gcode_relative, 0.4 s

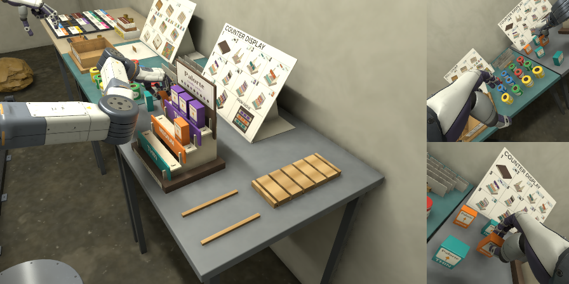R 695 -21 89, 29 -10 -95, 90 -32 31, 20, tips 15 29 125, 24 64 125, 6 64 125, -9 40 61, -21 40 55. L 482 395 273, 16 -7 -98, -91 37 -18, 76, tips 15 -1 125, 24 -92 125, 6 -92 125, -10 -40 66, -21 -39 59. Base. Camera 91 -929 664, 55 59 -59, 73 -68 0

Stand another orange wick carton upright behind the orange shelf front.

T1 G91 G1 X-1.7 Y-1.5 Z2.5 A0.0 B0.0 C0.0 S5.3
T1 M100 (ring) 0.1 -0.2 -1.3
T1 M100 (little) -0.1 1.1 -1.8
T2 G91 G1 X0.0 Y0.0 Z0.0 A0.0 B0.0 C0.0 S75.9
